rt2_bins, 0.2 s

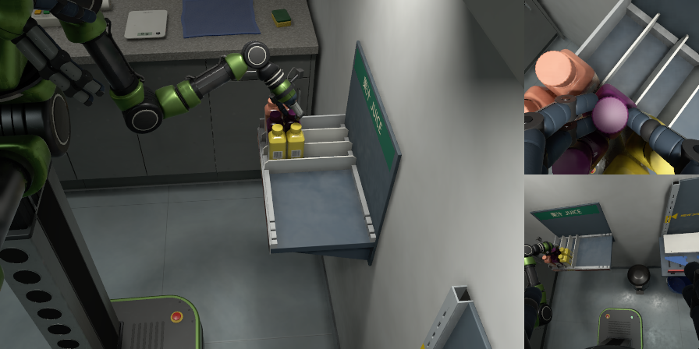R 218 -249 1704, 63 20 -75, 11 -98 -17, 126, tips 0 -75 146, 12 74 147, -12 74 147. L 595 333 1082, 32 22 -92, 54 -84 -1, 23, tips 0 20 144, 12 -20 146, -12 -20 146. Base. Camera 400 -858 2090, 6 68 -73, 100 -9 0

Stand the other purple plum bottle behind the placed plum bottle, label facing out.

0 128 128 128 128 128 128 0 128 128 128 128 128 128 128 128 128 128 128 128 128 128 128 210 128 150 132 128 109 132 128 111 131 128 128 128
